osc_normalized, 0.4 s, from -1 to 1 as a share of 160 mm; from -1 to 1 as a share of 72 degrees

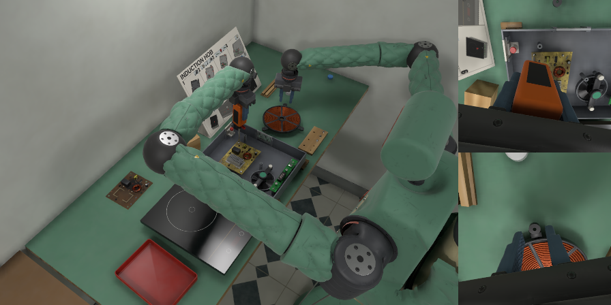R 709 -449 58, 0 0 -100, -90 -44 0, 32. L 726 -145 180, 0 1 -100, -99 13 0, 42. Base. Camera 1 787 1289, 42 -51 -75, -76 -64 0

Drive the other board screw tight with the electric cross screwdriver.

[0.000, 0.000, 0.000, 0.000, 0.000, 0.000, 0.42, 0.000, 0.000, -0.006, 0.000, 0.000, 0.000, 0.42, 0.000, 0.000, 0.000]
